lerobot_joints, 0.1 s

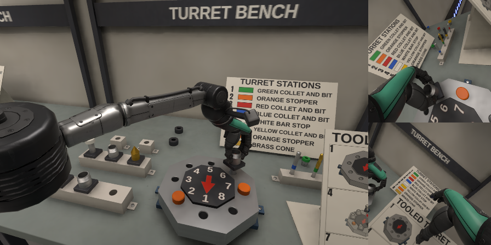R joints 108 107 -64 127 -96 59 -155, 459 -405 305, 42 0 -91, 91 -1 42, 96, tips 15 -12 123, 21 106 124, 4 106 125, -13 107 122, -28 104 102. L joints 110 -2 -97 54 104 -54 -2, 605 -163 122, -5 0 -100, -56 83 3, 26, tips 15 -25 124, 24 -65 125, 6 -66 125, -10 -42 56, -22 -42 51. Torso joints 186. Base. Head -1 15. Camera 186 -2 441, 89 -2 -45, -2 -100 0
{"right_j1.pos": 107.7, "right_j2.pos": 107.2, "right_j3.pos": -64.0, "right_j4.pos": 126.6, "right_j5.pos": -95.7, "right_j6.pos": 59.0, "right_j7.pos": -155.0, "right_grip.pos": 100, "right_thumb_x.pos": 15.0, "right_thumb_y.pos": -12.0, "right_thumb_z.pos": 123.1, "right_index_x.pos": 21.1, "right_index_y.pos": 105.7, "right_index_z.pos": 124.2, "right_middle_x.pos": 4.0, "right_middle_y.pos": 106.3, "right_middle_z.pos": 125.3, "right_ring_x.pos": -12.5, "right_ring_y.pos": 106.7, "right_ring_z.pos": 121.6, "right_little_x.pos": -28.1, "right_little_y.pos": 104.4, "right_little_z.pos": 102.2, "left_j1.pos": 110.0, "left_j2.pos": -1.6, "left_j3.pos": -97.1, "left_j4.pos": 53.9, "left_j5.pos": 104.3, "left_j6.pos": -53.9, "left_j7.pos": -1.6, "left_grip.pos": 27, "left_thumb_x.pos": 15.1, "left_thumb_y.pos": -25.1, "left_thumb_z.pos": 124.3, "left_index_x.pos": 24.1, "left_index_y.pos": -65.4, "left_index_z.pos": 125.2, "left_middle_x.pos": 5.7, "left_middle_y.pos": -66.5, "left_middle_z.pos": 125.1, "left_ring_x.pos": -10.4, "left_ring_y.pos": -42.5, "left_ring_z.pos": 55.8, "left_little_x.pos": -22.0, "left_little_y.pos": -41.9, "left_little_z.pos": 51.0, "t1.pos": 185.7, "forward.pos": 0.0, "left.pos": 0.0, "turn_left.pos": 0.0, "pan.pos": -1.3, "tilt.pos": 15.0}

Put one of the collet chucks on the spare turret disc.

{"right_j1.pos": 107.7, "right_j2.pos": 107.3, "right_j3.pos": -64.0, "right_j4.pos": 126.7, "right_j5.pos": -95.7, "right_j6.pos": 59.0, "right_j7.pos": -155.0, "right_grip.pos": 100, "right_thumb_x.pos": 14.9, "right_thumb_y.pos": -12.0, "right_thumb_z.pos": 123.1, "right_index_x.pos": 21.1, "right_index_y.pos": 105.6, "right_index_z.pos": 124.3, "right_middle_x.pos": 3.9, "right_middle_y.pos": 106.3, "right_middle_z.pos": 125.3, "right_ring_x.pos": -12.6, "right_ring_y.pos": 106.7, "right_ring_z.pos": 121.6, "right_little_x.pos": -28.2, "right_little_y.pos": 104.3, "right_little_z.pos": 102.2, "left_j1.pos": 109.6, "left_j2.pos": -1.4, "left_j3.pos": -97.3, "left_j4.pos": 54.3, "left_j5.pos": 103.9, "left_j6.pos": -53.4, "left_j7.pos": -1.4, "left_grip.pos": 12, "left_thumb_x.pos": 17.1, "left_thumb_y.pos": -47.5, "left_thumb_z.pos": 117.4, "left_index_x.pos": 22.3, "left_index_y.pos": -53.8, "left_index_z.pos": 121.4, "left_middle_x.pos": 5.5, "left_middle_y.pos": -55.7, "left_middle_z.pos": 120.9, "left_ring_x.pos": -10.6, "left_ring_y.pos": -42.7, "left_ring_z.pos": 55.5, "left_little_x.pos": -21.4, "left_little_y.pos": -41.1, "left_little_z.pos": 51.3, "t1.pos": 185.9, "forward.pos": 0.0, "left.pos": 0.0, "turn_left.pos": 0.0, "pan.pos": -1.3, "tilt.pos": 15.0}
